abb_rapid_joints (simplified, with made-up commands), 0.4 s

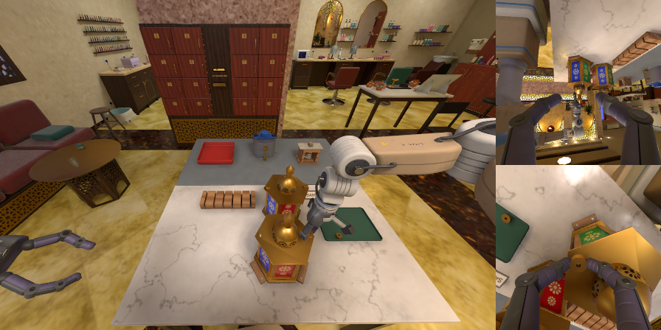R joints 95 40 -108 113 -73 -2 45, 348 -256 196, 1 5 -100, -46 89 4, 17, tips 0 -17 145, 0 17 146. L joints 68 90 -74 109 -53 46 -52, 303 327 320, 9 -82 -57, 99 11 0, 49, tips 0 33 146, 0 -32 147. Torso joints 627. Base. Camera 100 -12 708, 77 -12 -63, -15 -99 0
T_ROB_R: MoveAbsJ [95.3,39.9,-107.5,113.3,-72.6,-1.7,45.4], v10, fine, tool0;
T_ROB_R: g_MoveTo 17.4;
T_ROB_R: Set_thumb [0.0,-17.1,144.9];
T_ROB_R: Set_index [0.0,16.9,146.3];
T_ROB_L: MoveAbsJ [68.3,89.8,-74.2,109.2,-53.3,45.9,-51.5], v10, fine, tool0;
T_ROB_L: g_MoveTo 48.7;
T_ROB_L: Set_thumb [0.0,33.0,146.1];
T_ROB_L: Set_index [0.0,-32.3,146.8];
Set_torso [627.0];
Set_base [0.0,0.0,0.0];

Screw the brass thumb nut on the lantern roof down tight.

T_ROB_R: MoveAbsJ [97.5,39.9,-108.0,114.6,-72.8,-0.4,22.8], v30, fine, tool0;
T_ROB_R: g_MoveTo 26.0;
T_ROB_R: Set_thumb [0.0,-21.1,145.2];
T_ROB_R: Set_index [0.0,21.6,146.7];
T_ROB_L: MoveAbsJ [68.3,89.9,-74.2,109.2,-53.3,45.9,-51.5], v10, fine, tool0;
T_ROB_L: g_MoveTo 49.5;
T_ROB_L: Set_thumb [0.0,33.4,145.6];
T_ROB_L: Set_index [0.0,-33.4,146.4];
